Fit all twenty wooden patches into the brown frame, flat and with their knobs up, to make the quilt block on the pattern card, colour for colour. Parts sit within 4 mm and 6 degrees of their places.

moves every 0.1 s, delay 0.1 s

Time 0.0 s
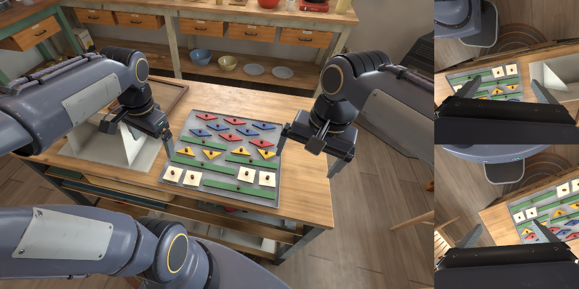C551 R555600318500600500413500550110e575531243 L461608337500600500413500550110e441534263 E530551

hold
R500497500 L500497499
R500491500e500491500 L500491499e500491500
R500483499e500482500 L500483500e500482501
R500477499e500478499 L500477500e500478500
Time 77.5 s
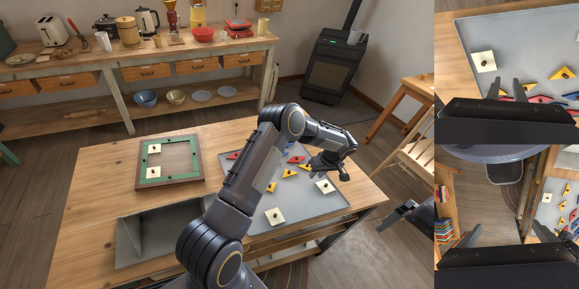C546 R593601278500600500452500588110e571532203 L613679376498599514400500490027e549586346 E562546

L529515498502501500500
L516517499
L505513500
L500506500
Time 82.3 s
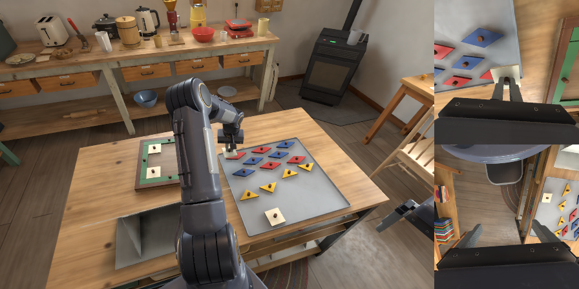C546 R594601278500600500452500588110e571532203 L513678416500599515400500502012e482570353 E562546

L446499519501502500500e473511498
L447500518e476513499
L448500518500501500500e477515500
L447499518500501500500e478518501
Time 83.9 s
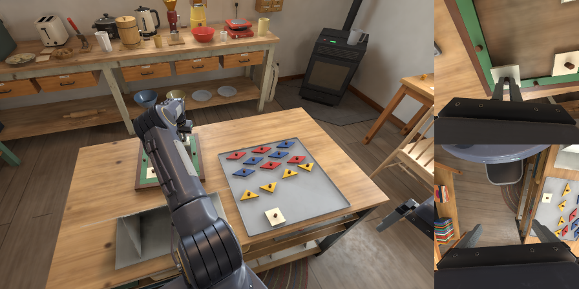C546 R594601278500600500452500588110e572532203 L461681434501599515400500508012e462589355 E562546

L500507499
L500510499
L500508500
L499506500
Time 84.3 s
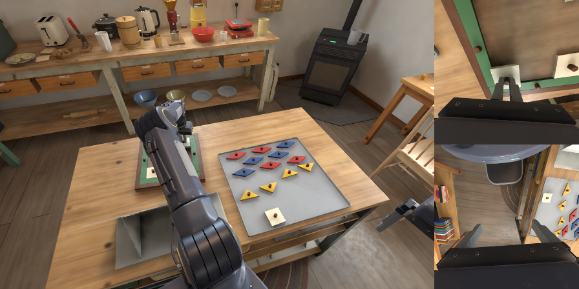C546 R594601278500600500452500588110e572532203 L461685434501599515400500508012e462592355 E562546

L499505499
L500504499
L502504501
L502504502
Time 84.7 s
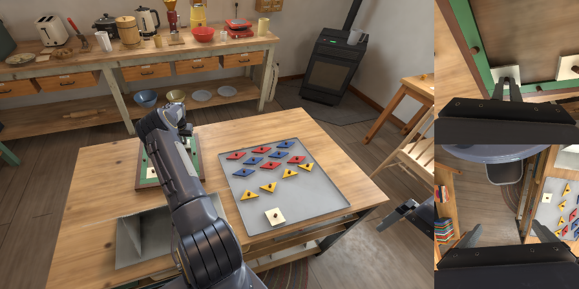C546 R594601278500600500452500588110e572532203 L461687435501599515400500508012e463594356 E562546

L501503501
L500502501
hold
hold
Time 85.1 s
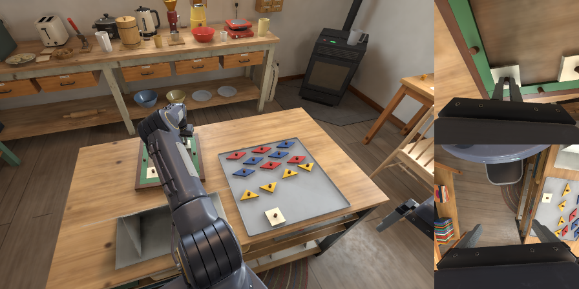C546 R594601278500600500452500588110e572532203 L461688435501599515400500508012e463595357 E562546

L500500500500500500500
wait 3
L500499499
hold
hold
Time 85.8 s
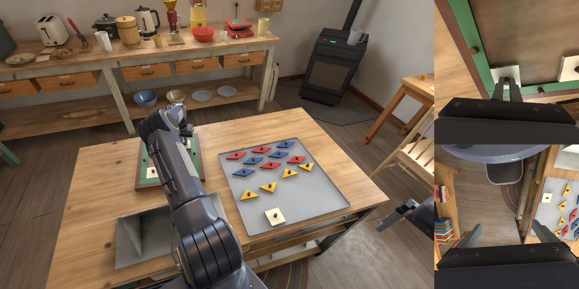C546 R594601278500600500452500588110e572532203 L461688435501599515400499508012e463594356 E562546

hold
L500499499500500500515
hold
hold
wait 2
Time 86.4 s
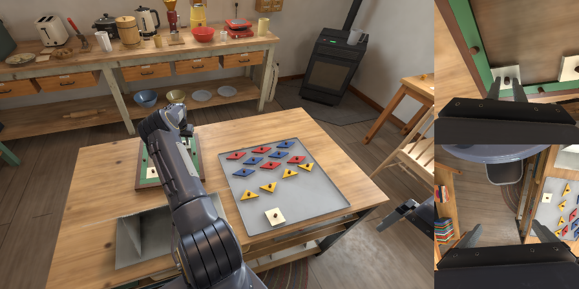C546 R594601278500600500452500588110e572532203 L461688435501599515400499508027e463594357 E562546

L499494500501500499500
L500487500
L506480495
L516477487499499500500
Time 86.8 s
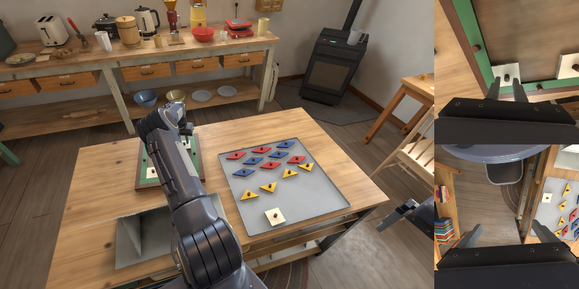C546 R594601278500600500452500588110e572532203 L463682434501599515400500508027e463590355 E562546

L526480478499498500500
L536486470499497500500
L541492465498496500500
L543496463498497500500
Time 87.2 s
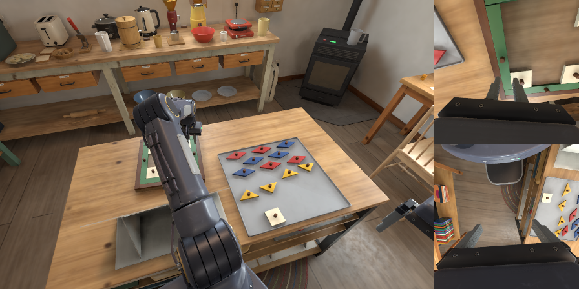C546 R594601278500600500452500588110e572532203 L477678423500599514400500504027e468575351 E562546

L542499463498497500500e515477492
L541499463498497500500
L543499462498497499500
L542499462498497499500
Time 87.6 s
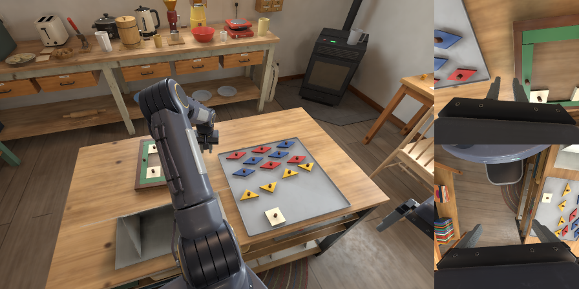C546 R594601278500600500452500588110e571532203 L498677405500599511400500498027e476564348 E562546

L540500462497497500500
L540499462497497500500
L540499460498497500500e519488496
L540499459498497500500
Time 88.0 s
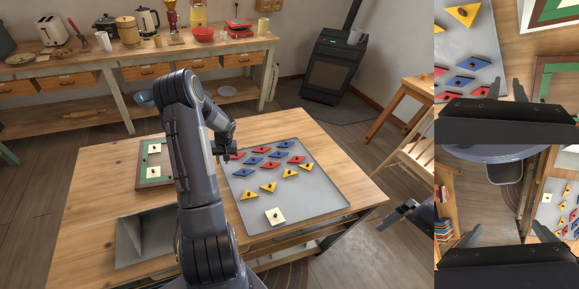C546 R594601278500600500452500588110e571533203 L516678388499600508400500494027e485558345 E562546

L539499460498496500500
L539500460498496499500
L539500459498497499500
L538499459498497500500e522497498
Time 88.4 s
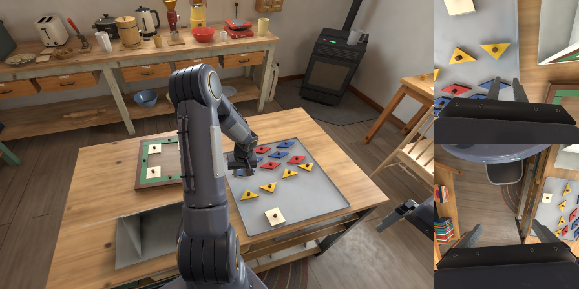C546 R594601278500600500452500588110e571532203 L532678373500600505401500489027e495555344 E562546

L538499459498497500500
L538500458498496499500
L537502458498496499500
L536504458498497500500
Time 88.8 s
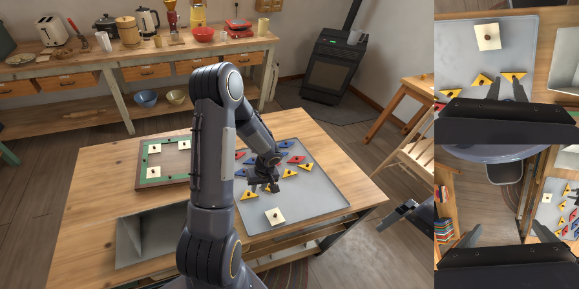C546 R593601278500600500452500588110e571532203 L549678355500600503401500484027e507554343 E562546

L532508462498497500500
L526513469e529511503
L517516479499498499500
L509518488
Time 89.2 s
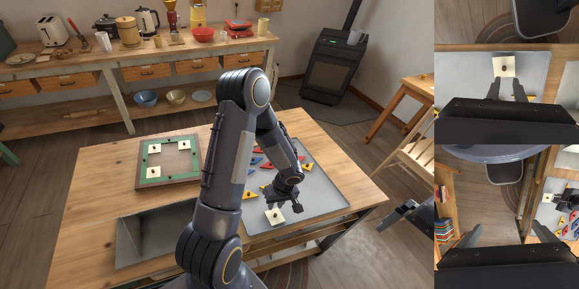C546 R593601278500600500452500588110e571532203 L560683341500600501402500480027e520558344 E562546

L503513495
hold
hold
hold
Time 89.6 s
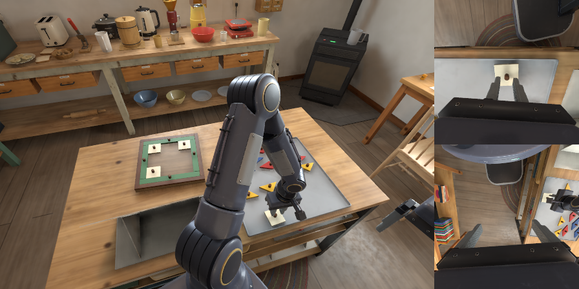C546 R593601278500600500452500588110e571532203 L561686340500600500402500480027e523560344 E562546

hold
L499500500
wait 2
L499501500
L499508500
L499514500
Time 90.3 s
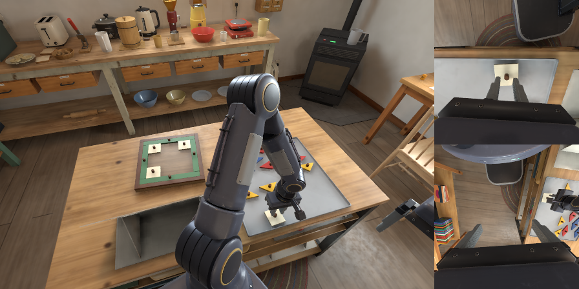C546 R593601278500600500452500588110e571532203 L561687340500600500402500480027e524561345 E562546

L499515500
L499511500
L499506500
hold
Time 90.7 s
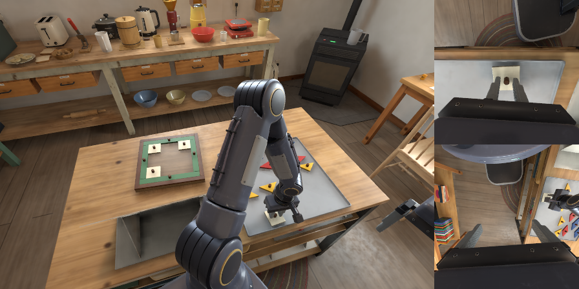C546 R593601278500600500452500588110e571532203 L561693340500600500402500480027e528564346 E562546

L499500500
L499500499500500500481
hold
hold
L499499500
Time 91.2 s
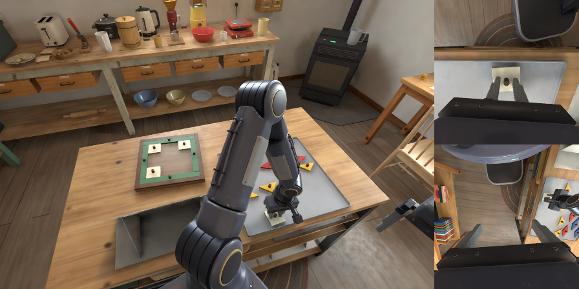C546 R593601278500600500452500588110e571532203 L561693340500600500402500480016e528564346 E562546

hold
hold
L499498500
L499489500
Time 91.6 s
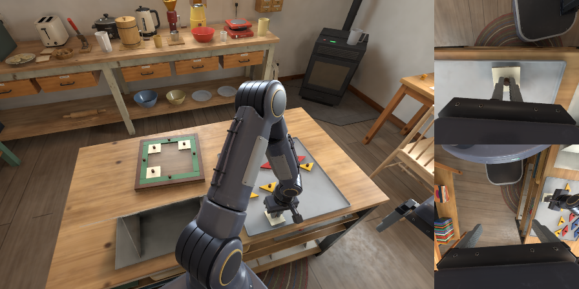C546 R593601278500600500452500588110e571532203 L561693340500600500402500480012e527564346 E562546

L498479501
L494471508
L489470517499501500500
L481477528499502500500e462490502
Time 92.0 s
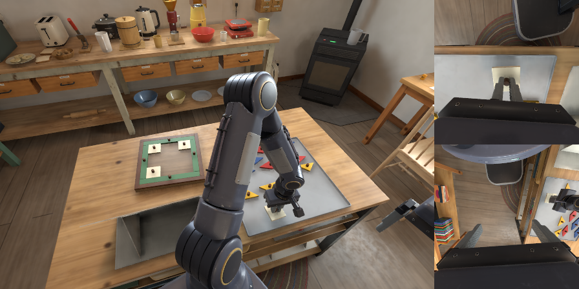C546 R593601278500600500452500588110e571532203 L559682344500600500402500480012e517557344 E562546

L474486536e465496504
L470492541500501500500e468499504
L468496539500502500500e473501504
L466498538501502500500e474502504
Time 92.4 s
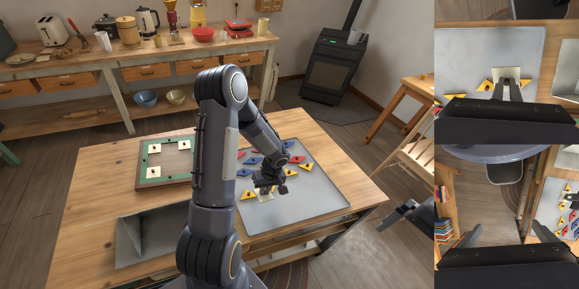C546 R593601278500600500452500588110e571532203 L546678361500600499401500483012e503556345 E562546

L465499536501502500500e476503503
L463500534500502500500
L460500532500502500500
L459500530500502500500
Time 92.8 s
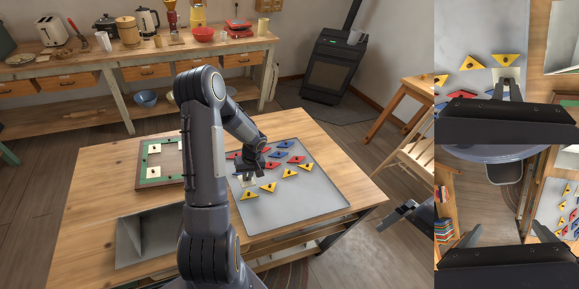C546 R594601278500600500452500588110e571532203 L528678377500600500401500486012e492557346 E562546

L457499528501502500500
L456499526501502500500
L454499524500502500500
L454500520500502500500
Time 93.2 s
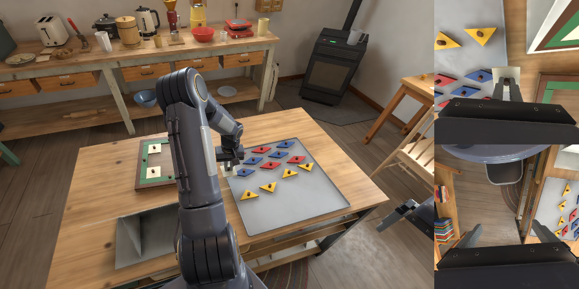C546 R594601278500600500452500588110e571532203 L511678388500600500401500489012e483559346 E562546

L453500518500502500500e476506498
L451500515500502501500e476507497
L452500512
L450501511501502500500
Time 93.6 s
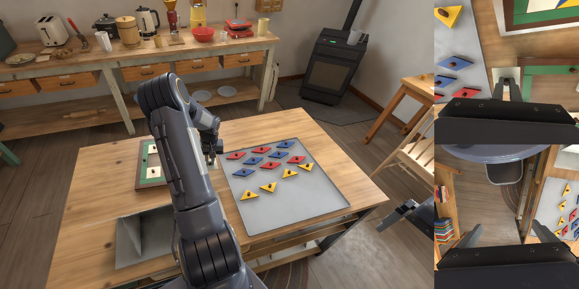C546 R594601278500600500452500588110e571532203 L491678394500600500400500491012e473562344 E562546

L450501509
L455503506500502500500
L464505503
L474507502
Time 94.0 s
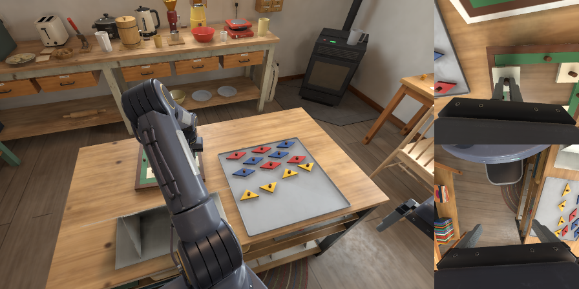C546 R594601278500600500452500588110e572532203 L472679397500600500400500494012e465565343 E562546

L483508501
L493506499501501500500
L498501499
L500499499500500500500
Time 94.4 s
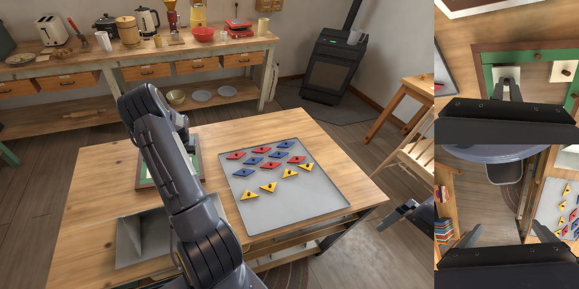C546 R594601278500600500452500588110e572532203 L467682398500600500400500495012e463567343 E562546

hold
L500501499
L500505499
L500509499
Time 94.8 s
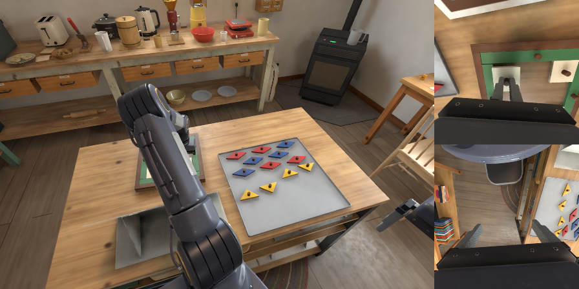C546 R594601278500600500452500588110e572532203 L467683398500600500400500495012e463568344 E562546

L500509500
L499508500
L499506499
L500505498
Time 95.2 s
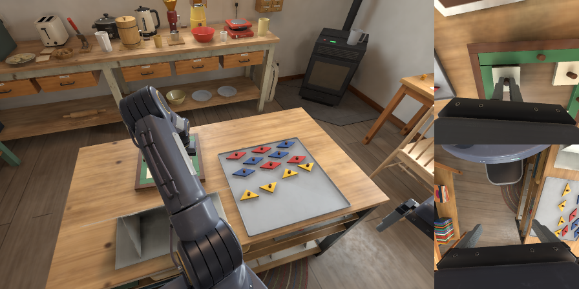C546 R594601278500600500452500588110e572532203 L467687398500600500400500495012e463570345 E562546

L501505498
L502505497
L502504498
L501502499
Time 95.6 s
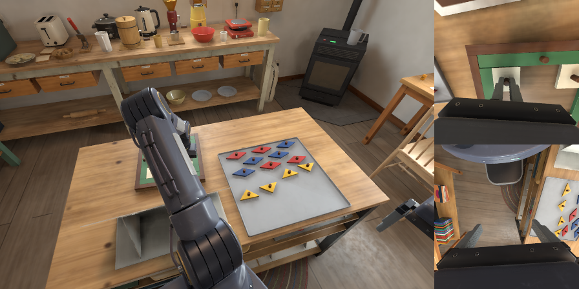C546 R594601278500600500452500588110e572532203 L468689397500600500400500495012e463571346 E562546

L500501499
hold
hold
L500499499
hold
hold
hold
L500500500500500500515
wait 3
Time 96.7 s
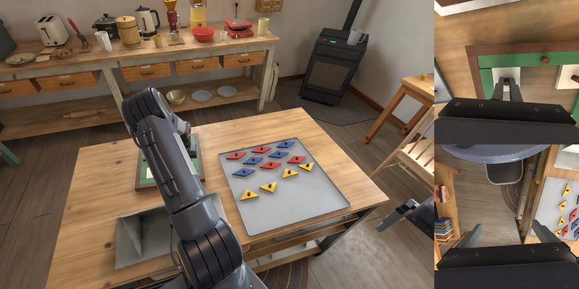C546 R594601278500600500452500588110e572532203 L468689397500600500400500495020e463571346 E562546

L499499499
hold
L499496499
L500489499
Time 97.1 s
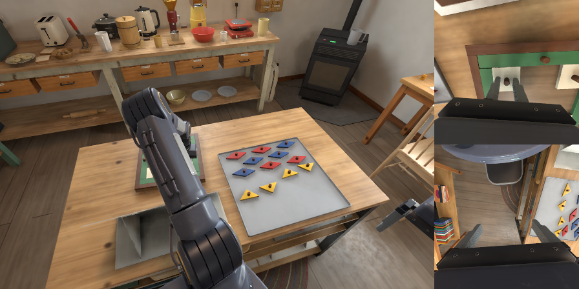C546 R594601278500600500452500588110e572532203 L468689397500600500400500495027e463571346 E562546

L504482498
L515478495500499500500
L527478492500498500500
L540484489500498500500
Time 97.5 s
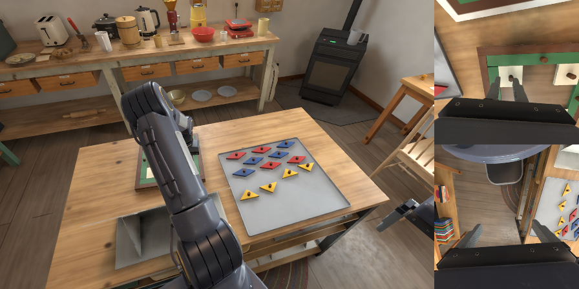C546 R594601278500600500452500588110e572532203 L474680396500600500400500494027e467564343 E562546

L548490487500498500500
L552495487500498500500
L551498486500498500500
L550499486500497500500e520497505
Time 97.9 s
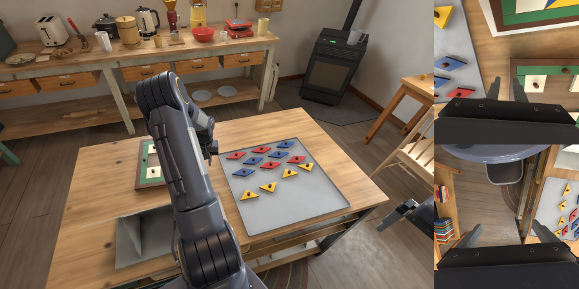C546 R594601278500600500452500588110e571532203 L496678390500600500400500491027e477559344 E562546

L551499486
L550500487500498499500
L551500487500498499500
L550499486500498500500
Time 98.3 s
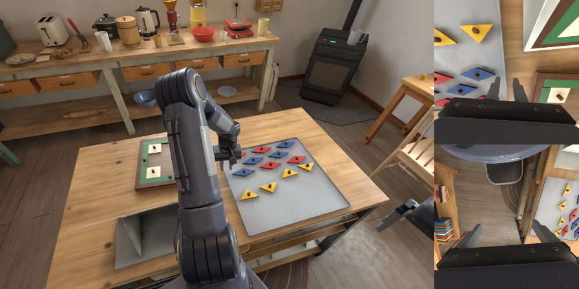C546 R594601278500600500452500588110e571532203 L522678384500600500401500487027e487559346 E562546

L551499486500498500500
L550500486500497500500
L551501487e527508507
L551503487500498500500e528511508
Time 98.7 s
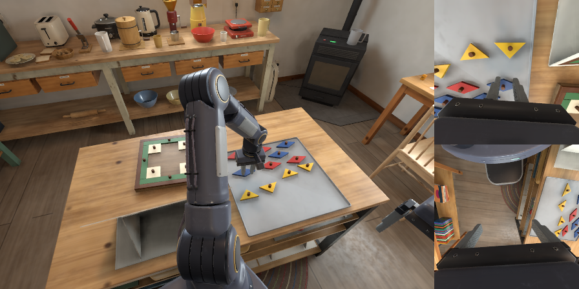C546 R593601278500600500452500588110e571532203 L542678379500600500401500483027e500560349 E562546

L547506488500498500500
L540511489500498499500
L530515491500498499500
L517517495
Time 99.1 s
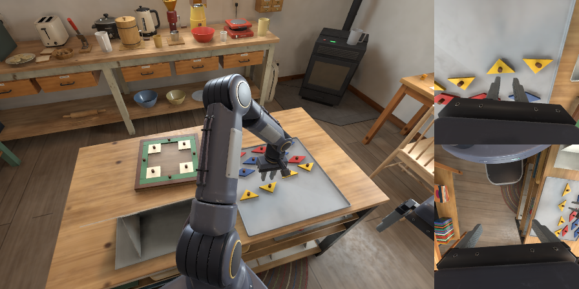C546 R593601278500600500452500588110e571532203 L560684375500600500402500480027e511566352 E562546

L508515497
L502508499
hold
hold
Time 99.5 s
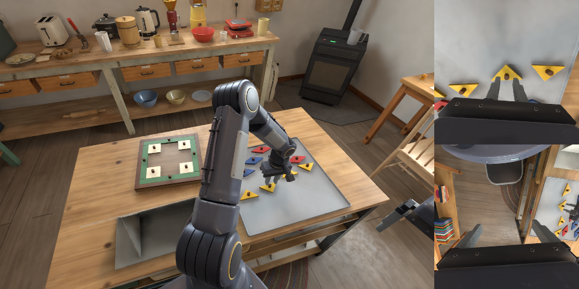C546 R593601278500600500452500588110e571532203 L562687374500600500402500480027e515569354 E562546

L499506500
L499513500
L499515499
L499512499
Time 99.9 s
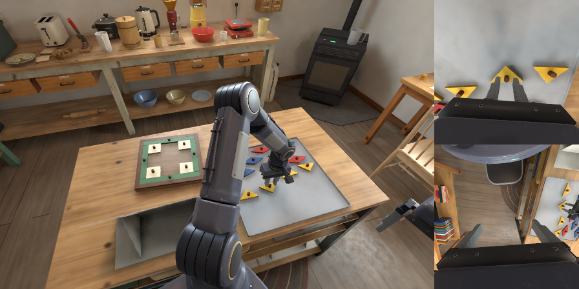C546 R593601278500600500452500588110e571532203 L562691374500600500402500480027e516572355 E562546

L499507499
hold
hold
L499499500500500500481
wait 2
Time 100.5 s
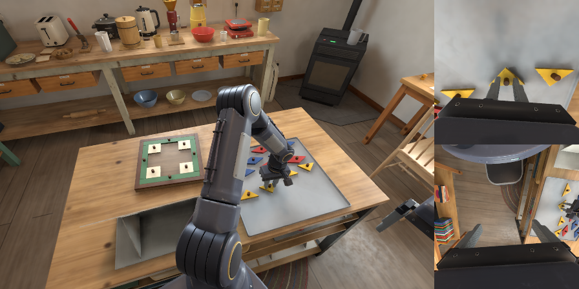C546 R593601278500600500452500588110e571532203 L562693374500600500402500480027e517573355 E562546

hold
hold
hold
L500498499
L500489499
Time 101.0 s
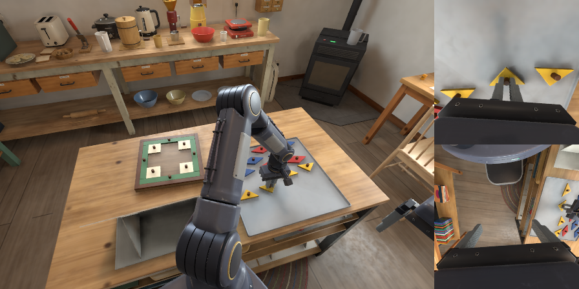C546 R593601278500600500452500588110e571532203 L562693374500600500402500480012e517573355 E562546

L498479500500499500500
L490471502500495500500
L479470504500491500500e478479490
L466476508500488500500e472481491
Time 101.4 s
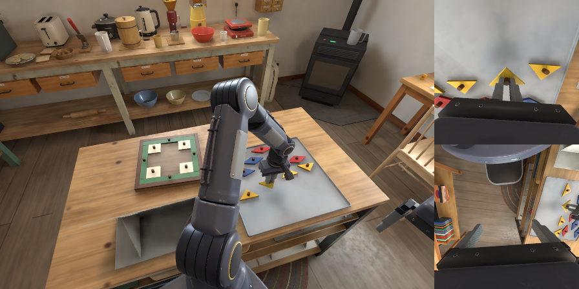C546 R593601278500600500452500588110e571532203 L557682375500600500404500473012e510565351 E562546

L455485511500486500500
L450493512499486500500
L449497513500486500500
L448498513500485500500
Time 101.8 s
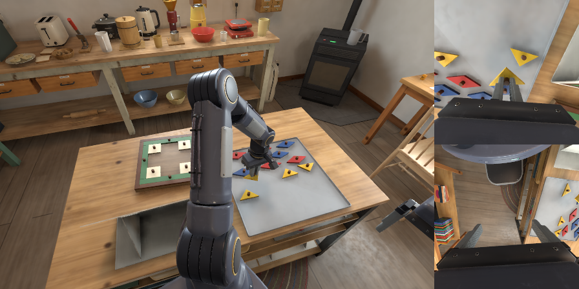C546 R593601278500600500452500588110e571532203 L537678381500600500412500453012e498559348 E562546

L449499512500486500500
L448500512500486501500
L448500512500485501500
L448499513500485500500e476500496
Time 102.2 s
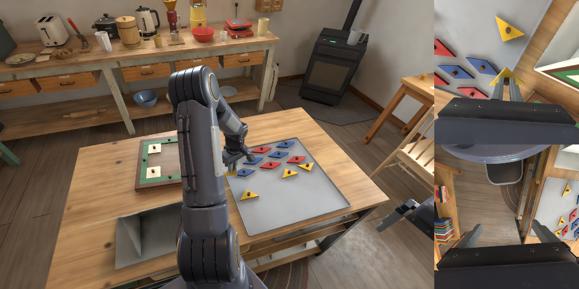C546 R594601278500600500452500588110e571532203 L514678386500600500425500434012e489557345 E562546

L448499513500486500500
L449500513500486500500
L449500512500486500500
L448500512501485500500
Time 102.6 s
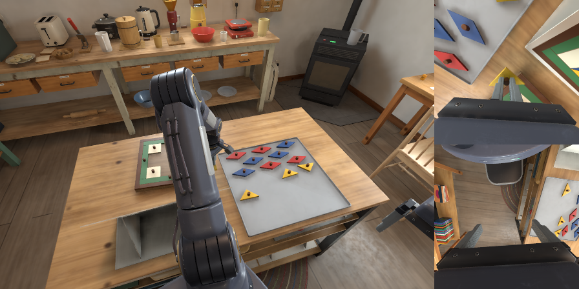C546 R594601278500600500452500588110e571532203 L492678392500600499440500420012e480558344 E562546

L447499512501485500500
L448499512500486500500
L449500513500486500500
L449500513500485501500e480513502
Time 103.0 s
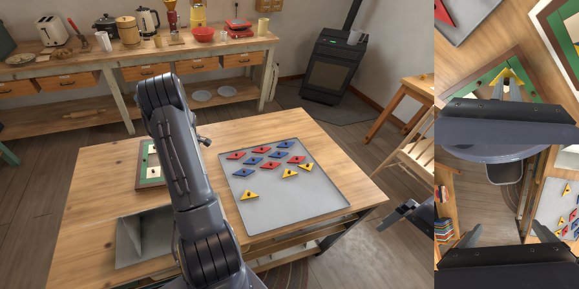C546 R594601278500600500452500588110e571532203 L469678397500600500460500409012e473562344 E562546

L448500512500485501500e480515502
L448499512501486500500
L449499512501486500500
L449500512500486500500
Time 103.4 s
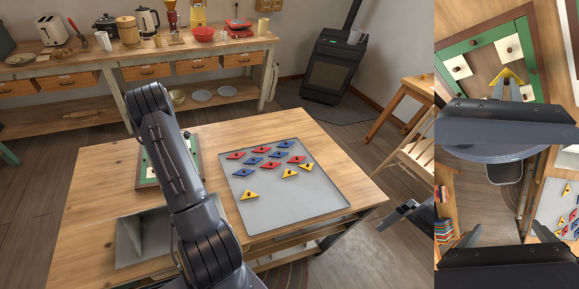C546 R594601278500600500452500588110e572532203 L447677403500600500481500402012e464569345 E562546

L450502512500486500500
L455504511500487501500
L463505509501489501500
L475507505501493500500
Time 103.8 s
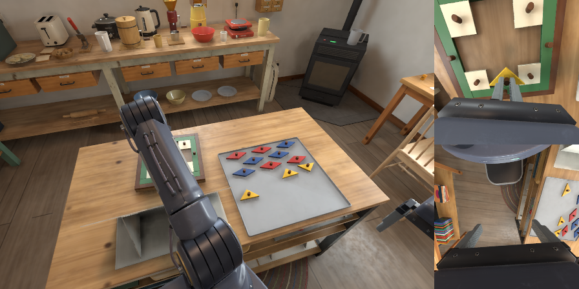C546 R594601278500600500452500588110e572532203 L428679408500600500500500400012e458580348 E562546

L485508503500495500500
L494506501
L498502500
hold
